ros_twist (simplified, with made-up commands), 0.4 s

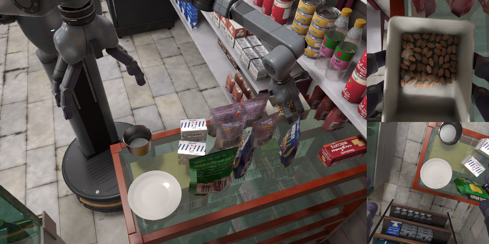R 631 -81 423, 0 0 -100, 0 100 0, 151, tips 22 -87 176, 22 87 176, -22 87 176, -22 -87 176. L 724 568 34, 14 37 -92, 93 -36 0, 98, tips 22 60 176, 22 -57 176, -22 -58 176, -22 58 176. Camera 1126 -207 884, -52 37 -77, 58 82 0

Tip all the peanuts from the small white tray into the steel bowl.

right_twist: {linear: {x: 0.000, y: -0.004, z: 0.001}, angular: {x: 0.00, y: 0.00, z: 0.00}}
right_gripper: {position: 0.151}
right_thumb: {thumb_x: 0.000, thumb_y: 0.000, thumb_z: 0.000}
right_index: {index_x: 0.000, index_y: 0.000, index_z: 0.000}
right_middle: {middle_x: 0.000, middle_y: 0.000, middle_z: 0.000}
right_ring: {ring_x: 0.000, ring_y: 0.000, ring_z: 0.000}
left_twist: {linear: {x: -0.008, y: 0.003, z: 0.008}, angular: {x: 0.00, y: 0.00, z: 0.00}}
left_gripper: {position: 0.079}
left_thumb: {thumb_x: 0.000, thumb_y: -0.036, thumb_z: 0.000}
left_index: {index_x: 0.000, index_y: 0.046, index_z: -0.005}
left_middle: {middle_x: 0.000, middle_y: 0.047, middle_z: -0.006}
left_ring: {ring_x: 0.000, ring_y: -0.050, ring_z: -0.006}
